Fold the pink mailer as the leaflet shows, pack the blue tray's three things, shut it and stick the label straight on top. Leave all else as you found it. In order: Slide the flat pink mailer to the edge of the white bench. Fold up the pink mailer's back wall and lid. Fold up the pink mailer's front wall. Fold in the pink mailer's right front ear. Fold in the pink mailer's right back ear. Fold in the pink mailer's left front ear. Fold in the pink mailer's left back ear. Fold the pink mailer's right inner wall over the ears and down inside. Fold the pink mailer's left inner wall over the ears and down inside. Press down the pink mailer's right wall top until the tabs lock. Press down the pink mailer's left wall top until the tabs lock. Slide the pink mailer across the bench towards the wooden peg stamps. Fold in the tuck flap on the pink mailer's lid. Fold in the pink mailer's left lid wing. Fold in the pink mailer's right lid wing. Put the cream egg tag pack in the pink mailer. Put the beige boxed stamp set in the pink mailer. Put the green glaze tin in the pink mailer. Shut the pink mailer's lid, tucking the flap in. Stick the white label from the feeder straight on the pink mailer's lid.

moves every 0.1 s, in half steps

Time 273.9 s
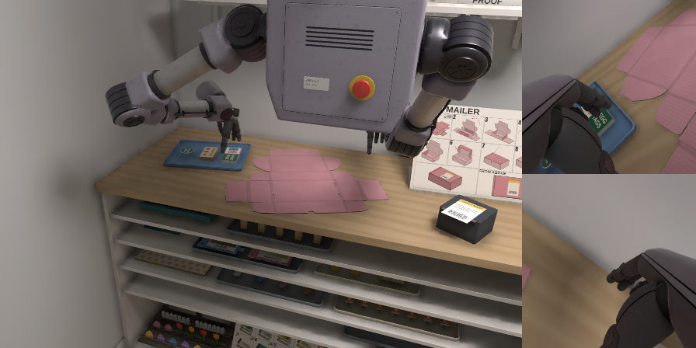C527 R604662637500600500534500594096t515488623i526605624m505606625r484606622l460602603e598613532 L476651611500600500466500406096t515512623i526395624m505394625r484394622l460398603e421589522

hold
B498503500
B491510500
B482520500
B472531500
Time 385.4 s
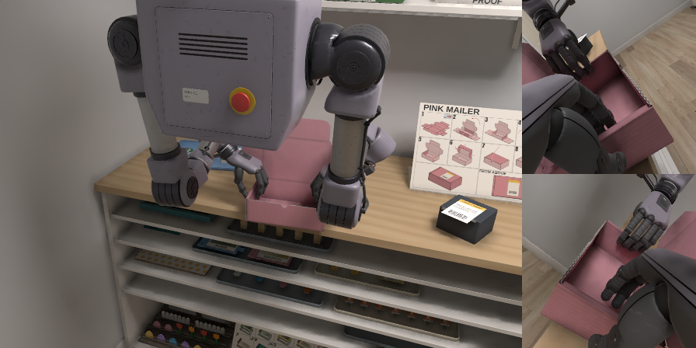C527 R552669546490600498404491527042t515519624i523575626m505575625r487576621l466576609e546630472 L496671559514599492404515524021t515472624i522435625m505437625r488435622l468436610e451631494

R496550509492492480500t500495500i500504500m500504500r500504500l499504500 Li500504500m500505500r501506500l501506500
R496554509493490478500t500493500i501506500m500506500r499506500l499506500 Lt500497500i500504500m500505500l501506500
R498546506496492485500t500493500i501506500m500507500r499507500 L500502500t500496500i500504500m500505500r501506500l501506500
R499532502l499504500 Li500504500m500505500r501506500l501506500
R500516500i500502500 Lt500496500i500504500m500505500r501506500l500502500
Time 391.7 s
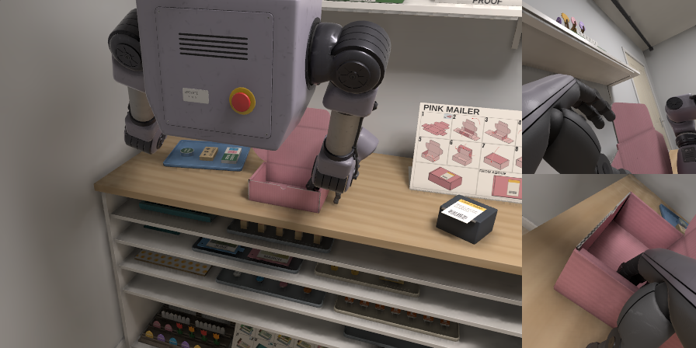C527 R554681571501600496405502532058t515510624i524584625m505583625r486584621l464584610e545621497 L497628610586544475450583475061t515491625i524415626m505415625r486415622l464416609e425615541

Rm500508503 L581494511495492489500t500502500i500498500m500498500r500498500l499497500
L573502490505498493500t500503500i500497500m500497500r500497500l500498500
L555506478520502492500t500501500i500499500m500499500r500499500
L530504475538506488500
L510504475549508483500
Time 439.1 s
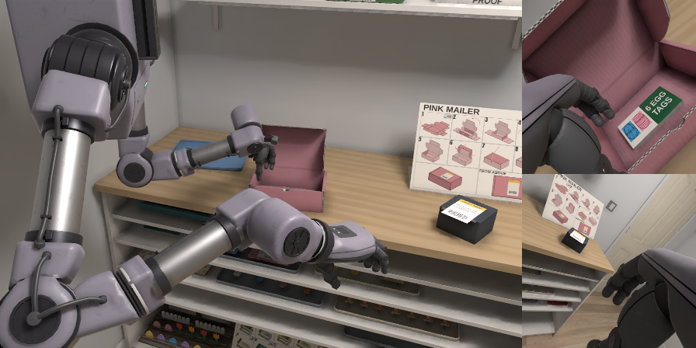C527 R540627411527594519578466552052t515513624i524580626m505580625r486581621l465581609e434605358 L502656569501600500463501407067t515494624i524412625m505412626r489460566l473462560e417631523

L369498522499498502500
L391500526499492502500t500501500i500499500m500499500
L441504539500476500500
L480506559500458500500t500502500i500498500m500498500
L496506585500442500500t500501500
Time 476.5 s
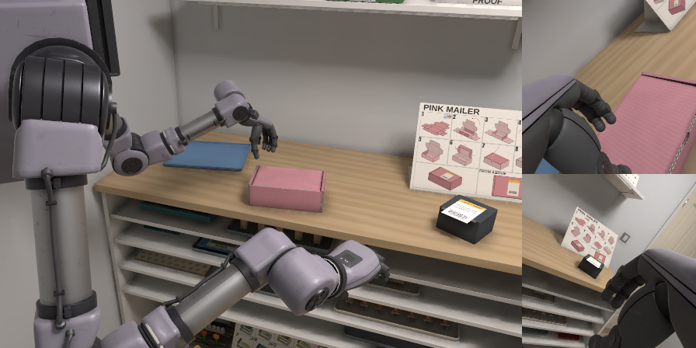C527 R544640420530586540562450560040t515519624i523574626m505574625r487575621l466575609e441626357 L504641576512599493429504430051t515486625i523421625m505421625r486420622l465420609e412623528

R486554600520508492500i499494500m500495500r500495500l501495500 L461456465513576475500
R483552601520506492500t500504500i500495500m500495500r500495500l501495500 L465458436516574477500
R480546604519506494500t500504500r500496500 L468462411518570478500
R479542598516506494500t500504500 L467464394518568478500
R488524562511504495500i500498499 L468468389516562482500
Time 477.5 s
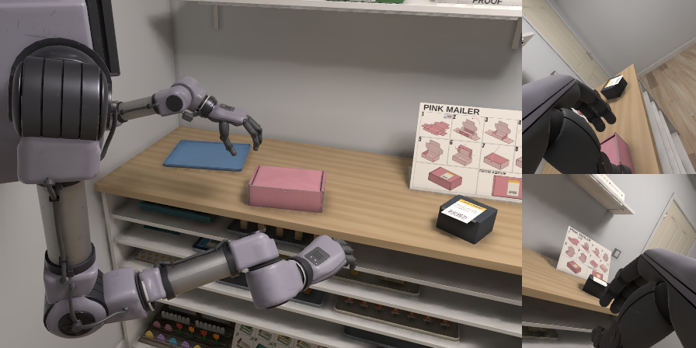C527 R539653450539575553562435545026t515527624i522567625m505567625r487568621l467569609e428630394 L491627545534594496407534513051t515486625i523421625m505421625r486420622l465420609e373606545

B501500500
B505501501
B514502502
B525503503
B536505504
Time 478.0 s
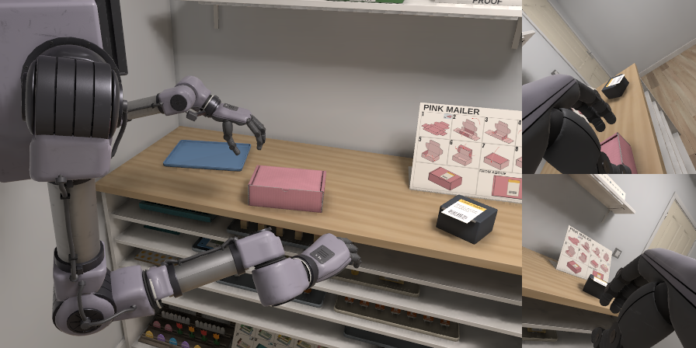C527 R543654453539575554562435545026t515526624i522567625m505568625r487568621l467569609e432630397 L495627547534594496407534512051t515486625i523421625m505421625r486420622l465420609e377606548

B545506506
B553507507
B560508508
B566509509
B569509509
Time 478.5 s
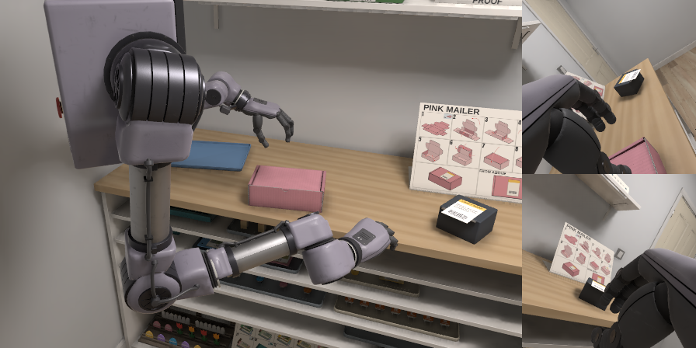C527 R567653469538575555560435547026t515526624i522567625m505568625r487568621l467569609e458630410 L517627562534594497406534510051t515486625i523421625m505421625r486420622l465420609e398606560

B572509509
B571509509
B570509510
B567509509
B564509508
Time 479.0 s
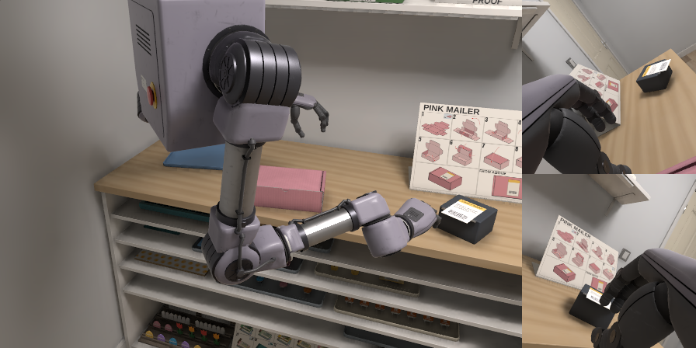C527 R599653492536575556559435549026t515526624i522567625m505568625r487568621l467569609e491630429 L545627583534594498406534507051t515486625i523421625m505421625r486420622l465420609e427606577

B558508508
B551507507
B543506506
B533504504
B523503503
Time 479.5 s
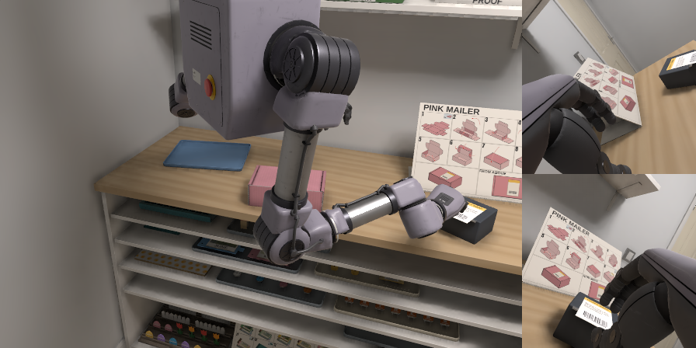C527 R620653508535575557557435550026t515526624i522567625m505568625r487568621l467569609e513630443 L564627598534594499406534505051t515486625i523421625m505421625r486420622l465420609e445606589

B512501502
hold
hold
hold
hold
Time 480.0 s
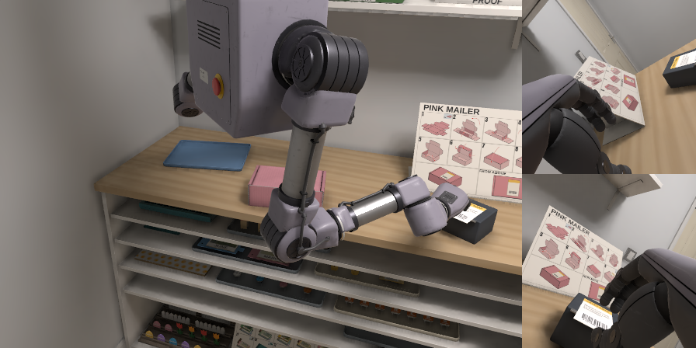C527 R622653510534575557557435550026t515526624i522567625m505568625r487568621l467569609e516630444 L565627600534594499406534504051t515486625i523421625m505421625r486420622l465420609e448606590

hold
hold
Lt505498500i500496500m500499500
Lt530482498i502481498m500487502r500495500l500499500
Lt550459485i504460491m500462500r498480500l498491498
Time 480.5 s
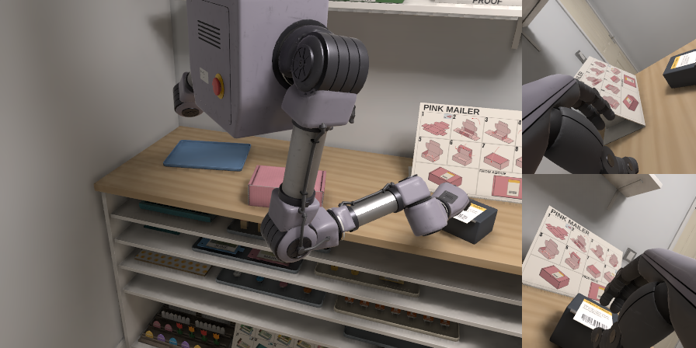C527 R622653510534575557557435550026t515526624i522567625m505568625r487568621l467569609e516630444 L566627600534594499406534504052t533478625i525409625m505413627r486417622l465419609e448606590

Lt548439468i506447477m500442488r496458493l496481494
Lt519432456i505458475m500444477r495445478l493469485
Lt487445463i503478482m500465478r496463482l494472484
Lt482470479i501491491r498483488l495478483
Lt490492495i500500501m500497497
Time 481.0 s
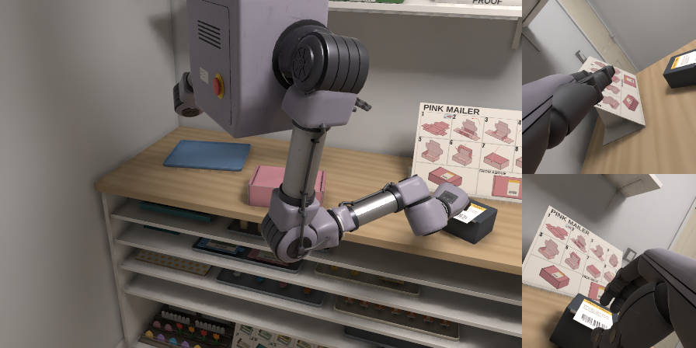C527 R622653510534575557557435550026t515526624i522567625m505568625r487568621l467569609e516630444 L566627600534594499406534504029t558398576i530358598m505349604r481362604l457382590e448606590

Lt499506505i497522519m500517512r501508506l499496496
Lt496521512i494555530m500570519r504545517l504516510
Lt485533512i492577524m500600487r508586497l513559514
Lt472543504i493571507m500583460r507585460l516579484
Lt469540495m500539456r503551446l512561461
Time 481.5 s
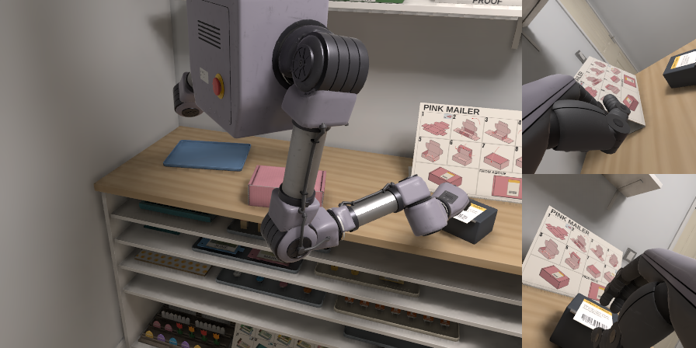C527 R622653510534575557557435550026t515526624i522567625m505568625r487568621l467569609e516630444 L566627600534594499406534504000t538436587i521442628m505453590r489456589l471452590e448606590

Lt480524494l505526461
Lt490511496i500504499m500502493
Lt492504495i500497501m500500495r500500497l500500494
R502506501507494497500 Lt492505494
R506518502519486494500 Lt492503494
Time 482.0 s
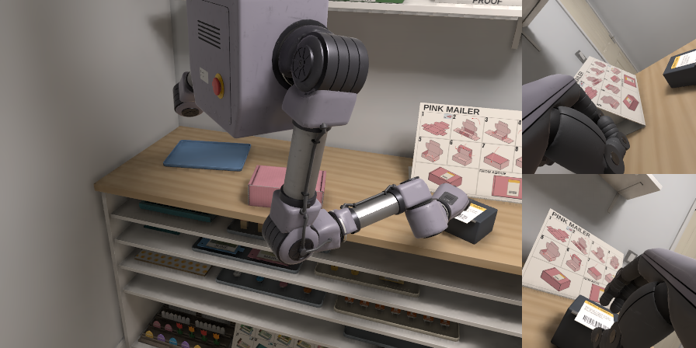C527 R622654510534573560555433550026t515526624i522567625m505568625r487568621l467569609e517631443 L565627600534594499406534504000t530453586i519465619m505456575r489460566l473462560e448606590

R511526498527480492500 Lt492504496
R512530496529480494500 Lt493504495i501490504
R514528500527480492500 Lt493505496
R517524504527482492500 Lt493504495
R518520506525484493500 Lt495502498i501490505
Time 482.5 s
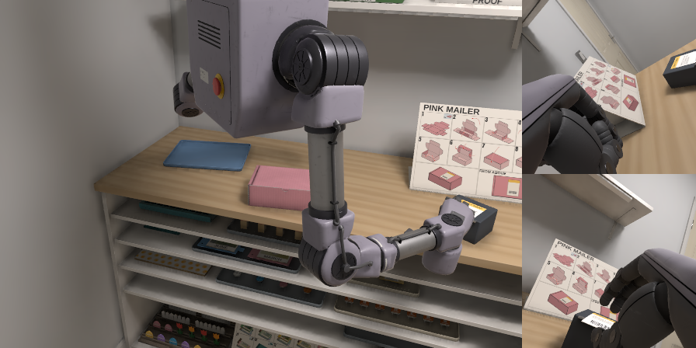C527 R625660511526554580543419540026t515526624i522567625m505568625r487568621l467569609e534631427 L566627600534594499406534504000t524458582i520456622m505456574r489460566l473462559e448606590

R518520506523484495500 Lt498500498
R519518508519486494500 Li500498501
R519516511516488494500 Li500499500
R518514513515490496500 Lt499499499
R518514513512492496500 Li500501500
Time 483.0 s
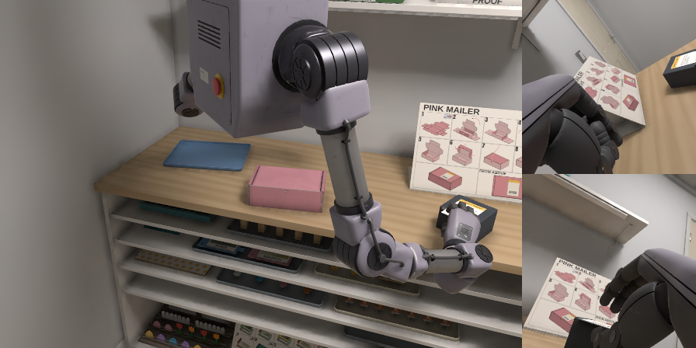C527 R630664514520539590535411531026t515526624i522567625m505568625r487568621l467569609e551629430 L566627600534594499406534504000t522457581i521452625m505456574r489460566l473462559e448606590

R521510512508494499500 Li500503499
R520510514506496499500 Li500502499
R518508516 Lt499499500i500499500
R519506518500498500500 Li500500501
R521504519 Li500501500
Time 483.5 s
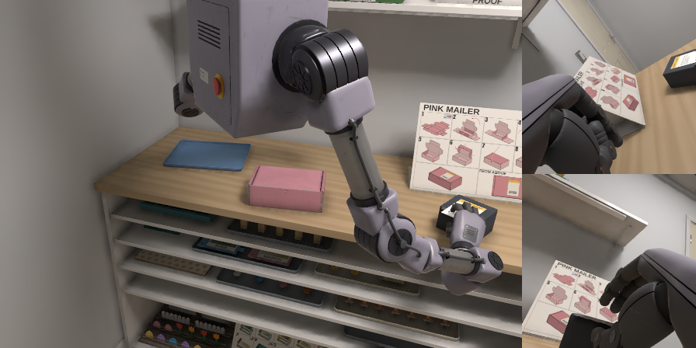C527 R635666518518536592533410528026t515526624i522567625m505568625r487568621l467569609e562625437 L566627600534594499406534504000t521456580i520453625m505456574r489460566l473462559e448606590

R525504520 Li500501500
R520502517
R510500510 Li500498501
hold
hold
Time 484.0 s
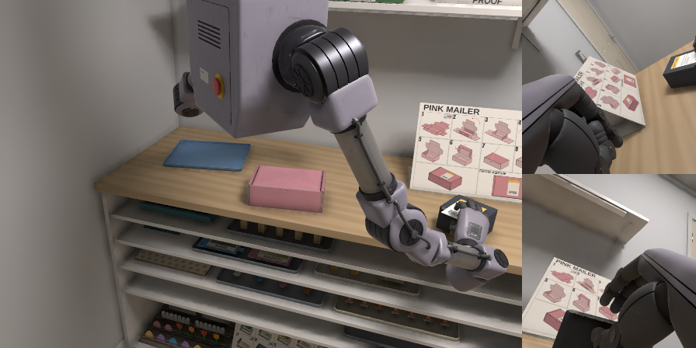C527 R638666521518536592533410529026t515526624i522567625m505568625r487568621l467569609e568622441 L566627600534594499406534504000t521456580i520453624m505456574r489460566l473462559e448606590

Rt500502500i500498500m500497500r500497500l501496500
Rt500504500i500497500m500495500r500496500l501495500
Ri500497500m500495500r500496500l501495500
Rt500503500i500497500m500495500r500496500l501495500
Rt500503500i500497500m500495500r500496500l501495500
Ri500497500m500495500r500496500l501495500
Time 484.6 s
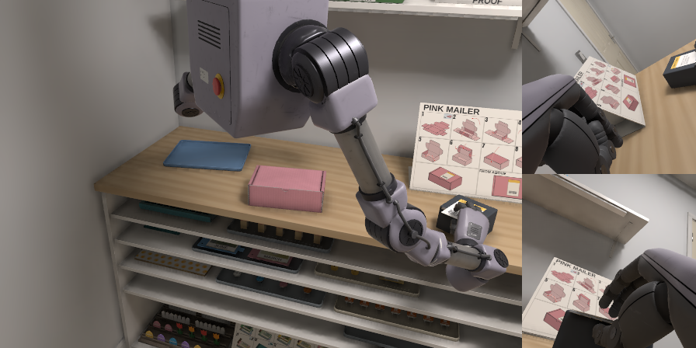C527 R638666521518536592533410529016t515531624i522563625m505561625r488562621l469561609e568622441 L566627600534594499406534504000t521456580i520453624m505456574r489460566l473462559e448606590

Rt500503500i500496500m500495500r500496500l501495500
Rt500503500m500495500r500495500l501494500
Rt500503500i500496500m500495500r500495500l500499500
Rt500503501i500496501m500494500r500501500
Rt500503500i500496500m500500499
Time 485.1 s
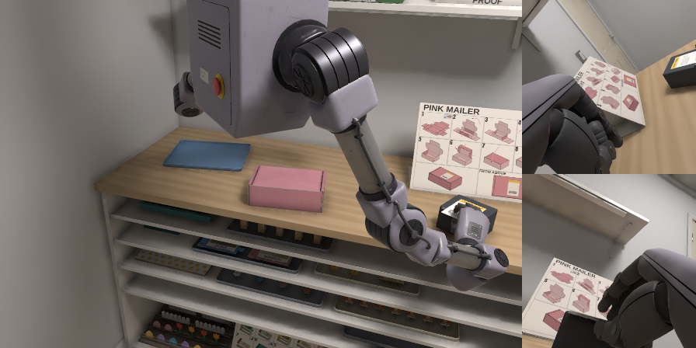C527 R638666521518536592533410529007t515535624i521558625m505555626r488558622l470557610e568622441 L566627600534594499406534504000t521456580i520453624m505456574r489460566l473462559e448606590

Rt500504500i500495500
Rt500506500i499494500
hold
Rt500504498i500498498m500497499r500499500l500498499
Rt501510496i500496497m500494498r500498499l500497499
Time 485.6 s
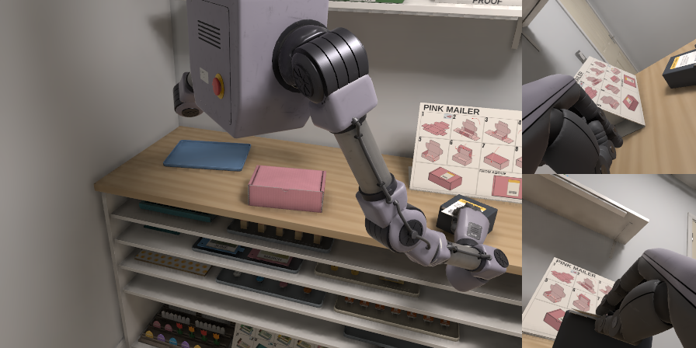C527 R638666521518536592533410529001t515539625i521553626m505557626r488560622l470558610e568622441 L566627600534594499406534504000t521456580i520453624m505456574r489460566l473462559e448606590

Rt502515493i499493496m500493497r500497499
Rl500499500
Rm500492497
Ri499492497
Rl500499500
hold
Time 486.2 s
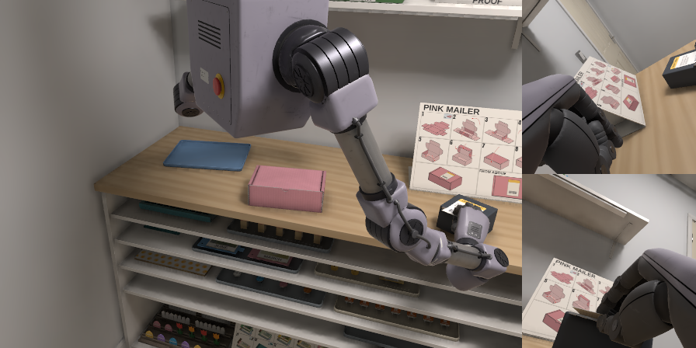C527 R638666521518536592533410529000t515541623i521552625m505556626r488558621l470556609e568622442 L566627600534594499406534504000t521456580i520453624m505456574r489460566l473462559e448606590

hold
R493492493 L526532499496516502500
R488476486 L555562492492532501500
R482444477 L569564468489540495500
R481414475t502508498i500495498m500496498 L565550450490538490500
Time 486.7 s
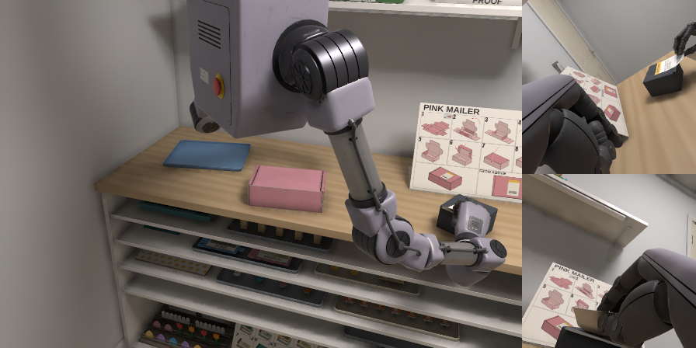C527 R636658518518536592533410529000t515542623i521552625m505553625r488557621l470556609e561626436 L576637596534593486409536522000t521456580i520453624m505456574r489460566l473462559e461616584

R478400482t502506498 L564540437492536484500
R475408490t502508498 L567538430491534479500
R461438524503492502500t502510496i499493497m500496498l500499500 L568536425490532476500
R446474562507480505500t502512496 L567534423490532473500
R439498589508474506500t502511496 L565532421492530470500
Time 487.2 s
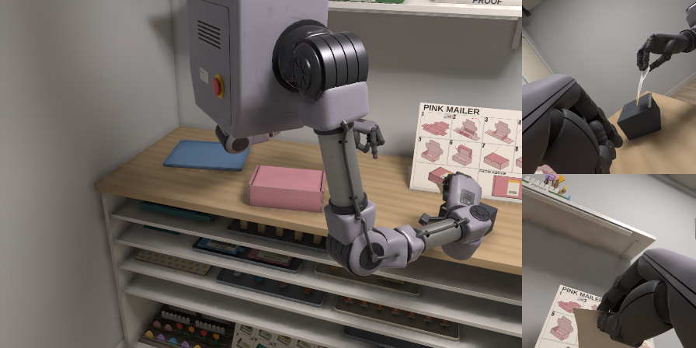C527 R626643525509535593533410530000t515542623i521553625m505553625r488557621l470555609e548629432 L593646576545583467428555542000t521456580i520453624m505456574r489460566l473462559e483626569

R435504591507474507500 L562530423492526470500
R430506588507474507500m500495497l500499500 L544522441493518478500
R431504584505474506500 L520508475498508489500
R449502562505482503500t502512495i499491496m500494497
R476500527i499491497l500499500 L498500503500500500500
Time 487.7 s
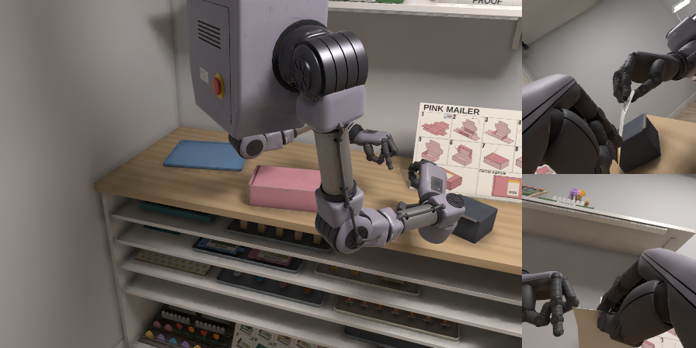C527 R610644544490529595531410531000t515542623i521552625m505553625r488557621l470554609e544629450 L601649566551575459441566548000t521456580i520453624m505456574r489460566l473462559e493628562

R496502502t502511496i499492497
Rt502507498i500494498m500496498 L501502498
hold
B495502506
B485507519
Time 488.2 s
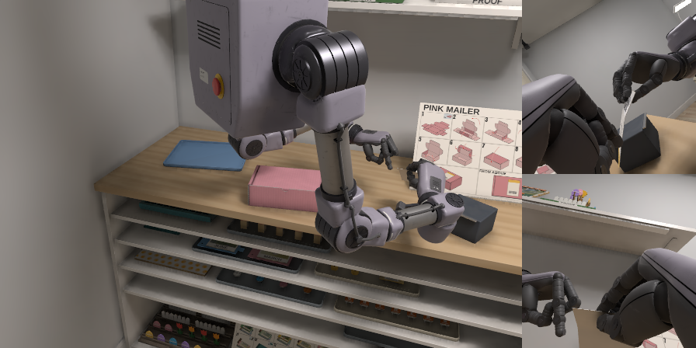C527 R609644545489530595531410532000t515541623i521552625m505553625r488557621l471554609e544629451 L600649567552575459441566547000t521456580i520453624m505456574r489460566l473462559e492628562

B472513536
B460519552
B450522564
B445524570
B443525573
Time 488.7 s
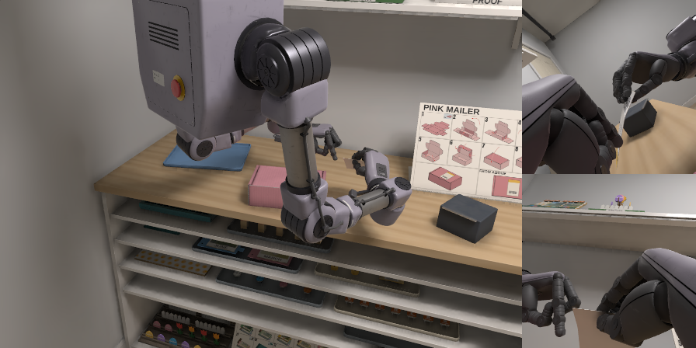C527 R568644565469530590524410537000t515541623i521552625m505553625r488557621l471554609e527629459 L555649585559575471432566534000t521456580i520453624m505456574r489460566l473462559e455628559

B445524570
B452521562
B461517550
B475511533
B488505516
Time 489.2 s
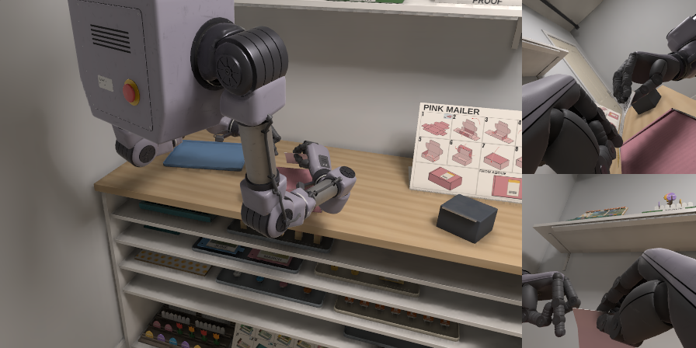C527 R530644575454530584517410541000t515541624i521552625m505553625r488557621l471554609e506629464 L513650592563575482427566521000t521456580i520453624m505456574r489460566l473462559e416628547

hold
hold
R502500501500498500500
R498500499
hold
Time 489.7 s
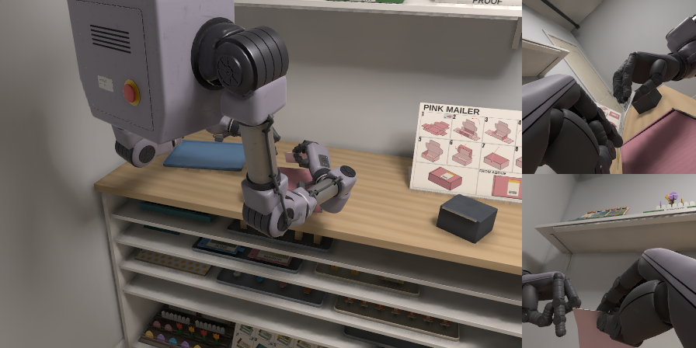C527 R530644575453530583517410541000t515541624i521552625m505553625r488557621l471554609e506629464 L514650592563575482427566521000t521456580i520453624m505456574r489460566l473462559e416628547

hold
hold
R493534485 L530510496
R488564469500502500500 L557520492
R491568464t502509497 L564520486
R494550474t502508497 L549516490
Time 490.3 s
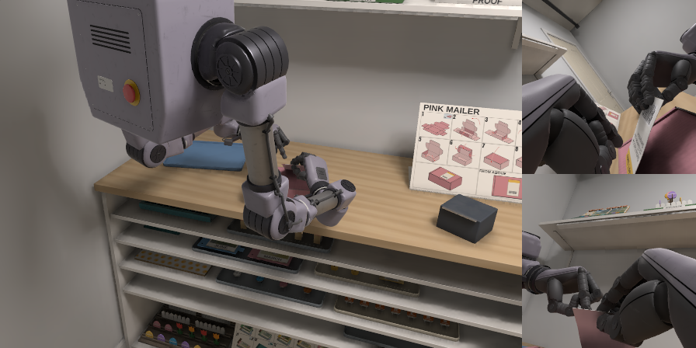C527 R529654570454530584517410541000t515541623i521552625m505553625r488557621l471554609e507630461 L523653590563575482428566521000t521456580i520453624m505456574r489460566l473462559e425627545

R496538485 L542514496
R498532486 L541514494
R500520490 L528510495
L508504499
hold
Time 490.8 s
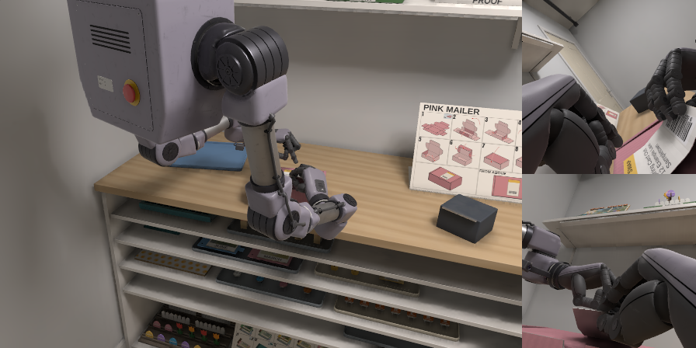C527 R528660567454530584517410541000t515541623i521552625m505553625r488557621l471554609e509630461 L530655589563575482427566521000t521456580i520453624m505456574r489460566l473462559e432626544

hold
hold
hold
L503534500500502500500
L504564501
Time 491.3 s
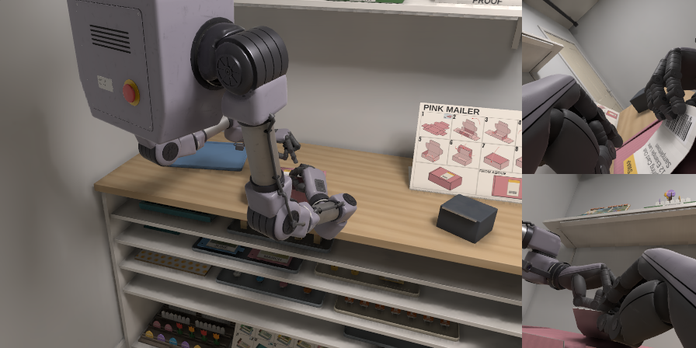C527 R528660567454530584517410541000t515541623i521552625m505553625r488557621l471554609e509629461 L531657589563575482428566521000t521456580i520453624m505456574r489460566l473462559e433626545

L504562501500502500500
L502538501
L500522500
L498522499
Li500502499
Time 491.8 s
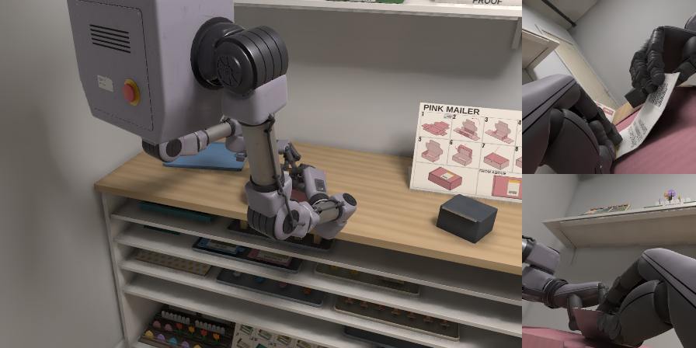C527 R528660568454530584517410541000t515541623i521552625m505553625r488557621l471554609e509629461 L531665590564575481428566522000t521456580i521451625m505456574r489460566l473462559e434625547

L500520497
hold
Li500503499
Li500504499
hold
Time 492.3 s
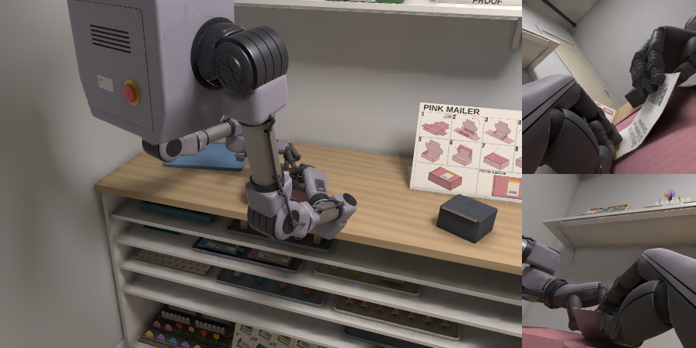C527 R528660568454530584517410541000t515541623i521552625m505553625r488557621l471554609e509629461 L531665590564575481429566522000t521456580i521450625m505456574r489460566l473462559e434625548

Rt502506498i500496498m500497499
R500498497t501502500i500499500m500499500 Li500505498
Rt500499500i500501500m500501500 Li499506498
Rr500501500l500501500
Rt500499500i500501500m500501500r500502500l500502500
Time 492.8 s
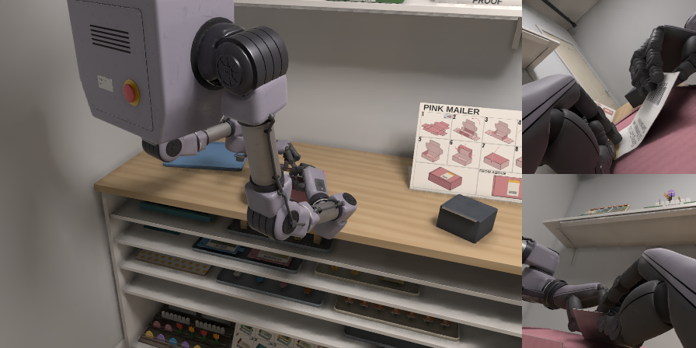C527 R528660568454530584517410541000t514540624i521553625m505554625r488558621l470554609e509630461 L531665590564575481429566522000t521456580i521450626m505456574r489460566l473462559e434625548

Rt500499500i500501500m500501500 Li499508497
Rt501497500i500503500m500503500r500503500l499503500
Rr500501500 Li499509497
Rt501497500
Rr500498500 Li499509496
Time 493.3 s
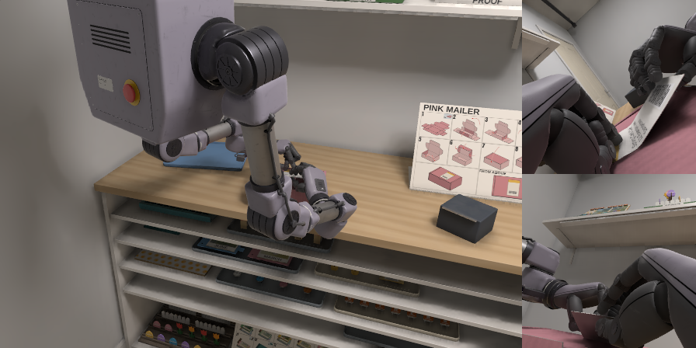C527 R528660568454530584517410541005t515536624i521556625m505557625r488560621l470557609e509630461 L531665590564575481429567522000t521456580i520452625m505456574r489460566l473462559e434625548

Rt501498500i500501500m500501500r500499500l500501500
Rt501496500i500504500m500503500r500501500l499505500
Rt501495500m500503500
Rt501495500i500504500m500503500r500502501
Rt501496500
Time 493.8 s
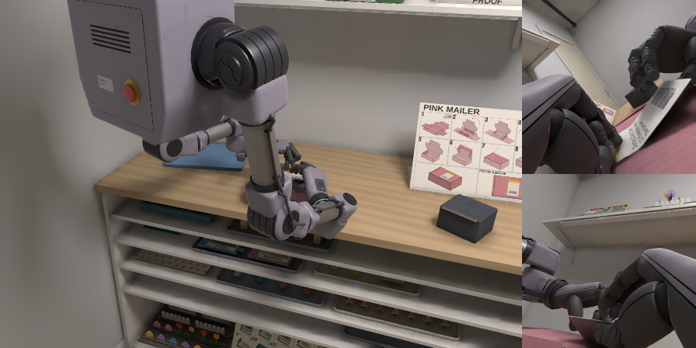C527 R528660568454530584517410541015t515530624i522561625m505561625r488561621l469562609e509630461 L532665590564575481429567522000t521456580i520453624m505456574r489460566l473462559e434625548

R500498497l500501500
R498498496
R497500490t501500501
R496500482t502501501
R494498471
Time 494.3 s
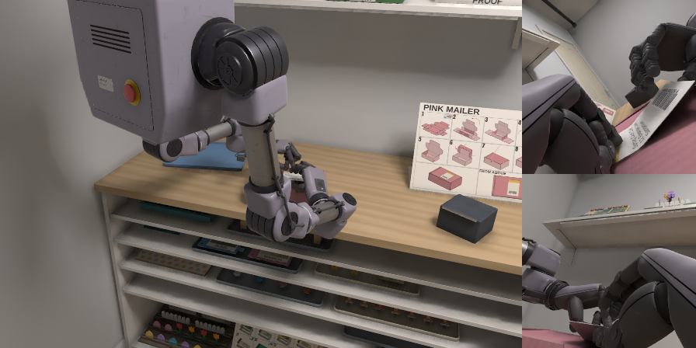C527 R528659566454529584517410541019t512527625i522561625m505561625r488561622l469563609e508630460 L532665590564575480429567522000t521456580i520453624m505456574r489460566l473462559e434625548

R492498460t504501500i500502500m500502500r500503500l500502500 Li500506497
R490496444
R496490440t501501499m500502500
R506482440t499498499i500504500m500504500r500503500l499503500 Li500505497
R517478438t499500499i500502500m500502500r500502500l500502500
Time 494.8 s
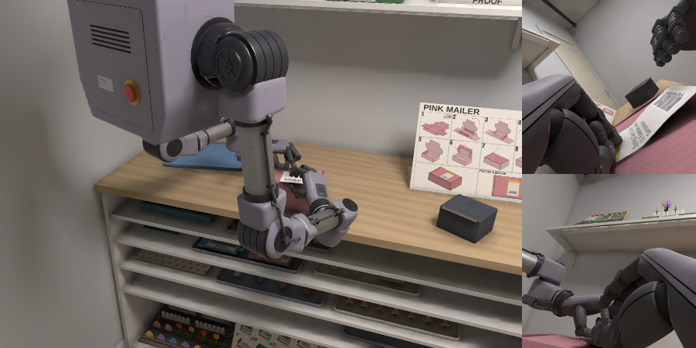C527 R528656553454530584517410541022t516528624i522565625m505565625r488565622l468566609e504631447 L532665590564575481429567522000t521456580i520453624m505456574r489460566l473462559e435625548

R532472434t499497500i500504500m500504500r500503500l499503500 Li500504498
R539468435i500502500
R527478455 Li500503498
R509492484
Li500502499
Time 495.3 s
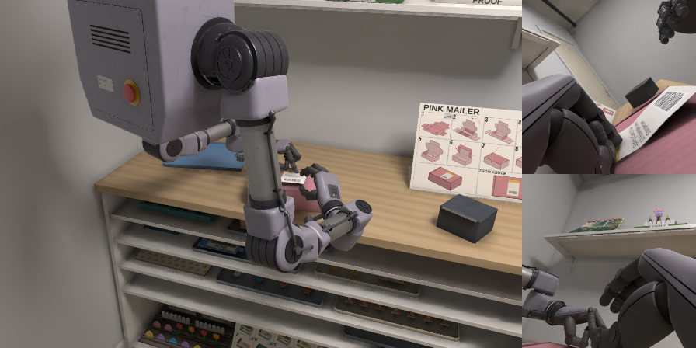C527 R533651542454530583517410541027t515526624i522567625m505568625r487567622l468568609e509630434 L531665590564575481429566522000t521456580i520452625m505456574r489460566l473462559e434625548

hold
L498518496i500502499
L498506496
L498494489i500501499
L494492459
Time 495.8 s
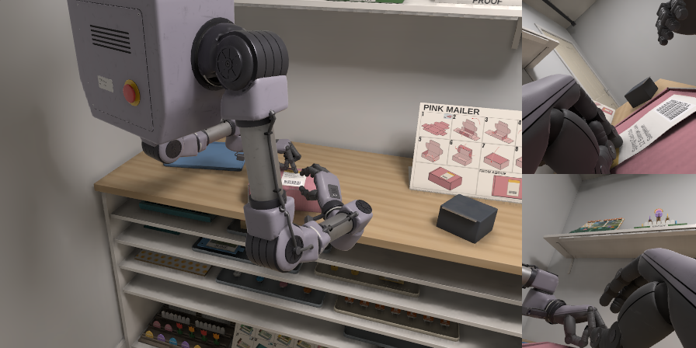C527 R534651542454530584517410541027t515526624i522567625m505568625r487567622l468568609e509630434 L531664589563575481428566522000t521456580i520454624m505456574r489460566l473462559e434625547

L489496433500498500500
R500500497 L490510444i500499500
L497520476
L500518500
L498518499
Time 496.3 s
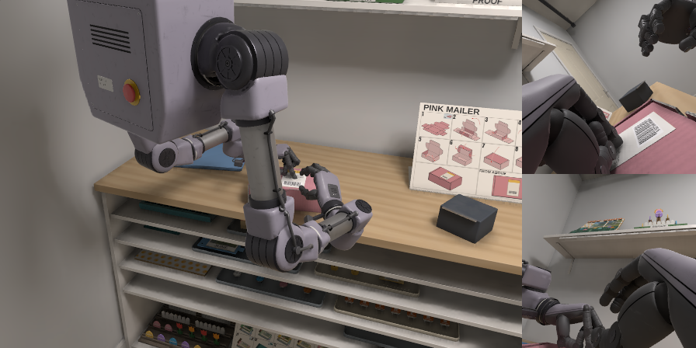C527 R533651542454530584517410541027t515526624i522567625m505568625r487567622l468568609e509630434 L530665580564575482428566521000t521456580i520454624m505456574r489460566l473462559e431628537

hold
L500514500i500499500
L498498499
L499486492
L495490465
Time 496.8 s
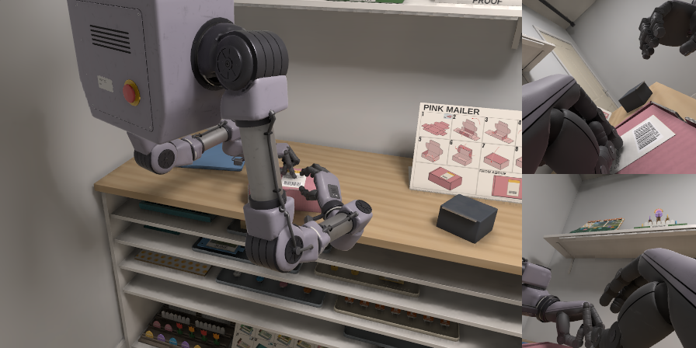C527 R533651542454530584517410541027t515526624i522567625m505568625r487567622l468568609e509630434 L529663579563575482428566521000t521456580i520455624m505456574r489460566l473462559e431629536

L491504440i500499500
L491520450
L496524478
L500518500
L498518499
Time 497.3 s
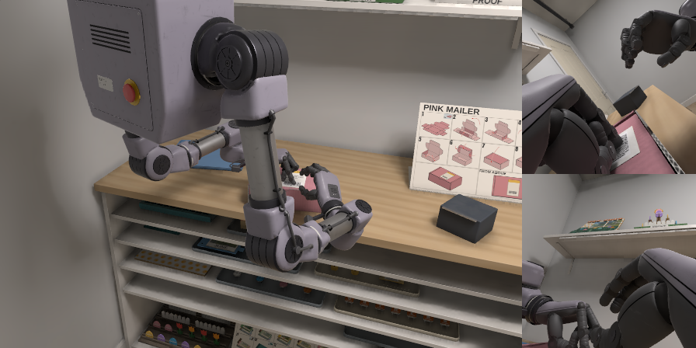C527 R533651542454530584517410541027t515526624i522567625m505568625r487567622l468568609e509630434 L528665571564575482428566521000t521456580i520454624m505456574r489460566l473462559e429630528

hold
L498512499i500499500
L498494499
L497476500
L487458511
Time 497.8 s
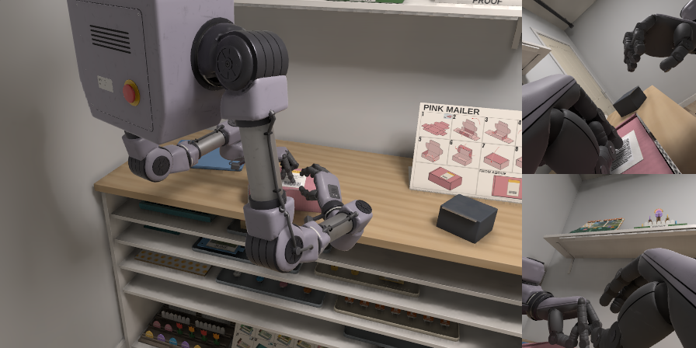C527 R533651542454530584517410541027t515526624i522567625m505568625r487567622l468568609e509630434 L528662571563575481428566521000t521456580i520455624m505456574r489460566l473462559e429630528

L470444525i500499500
L449438540
L439436545
L458458532i500499500
hold
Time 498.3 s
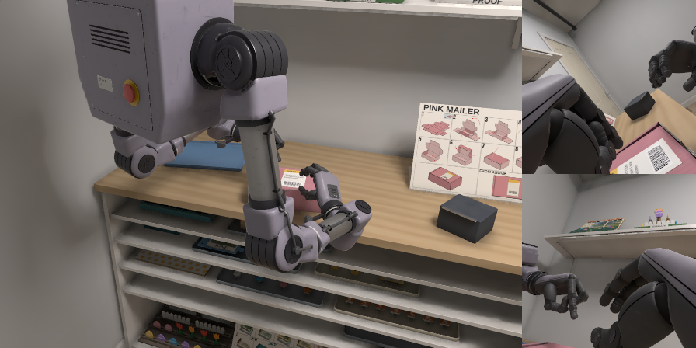C527 R533651542454530584517410541027t515526624i522567625m505568625r487567622l468568609e509630434 L517649580563576482427565521000t521456580i520455624m505456574r489460566l473462559e418630534

hold
Li500499500
L499500502
hold
R515492486488500496500t500498500i500503500m500502500r500503500l499503500 L481492513498492506500
